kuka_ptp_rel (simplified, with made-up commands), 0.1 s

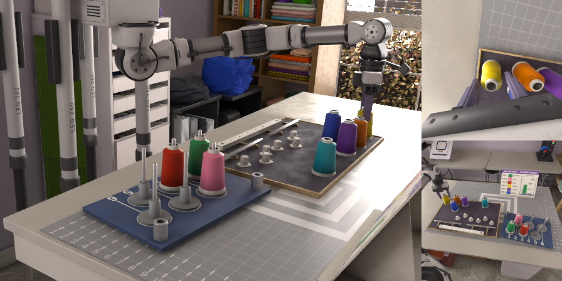R joints -58 98 84 59 85 99 153, 814 309 80, 0 0 -100, 43 -90 0, 57. Torso joints 639. Base. Camera 1244 -1022 436, -55 77 -32, 81 59 4

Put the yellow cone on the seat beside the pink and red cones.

PTP_REL {A1 -0.01, A2 0.05, A3 -0.02, A4 -0.02, A5 -0.02, A6 0.04, A7 0.00}
GRIP(16.6)
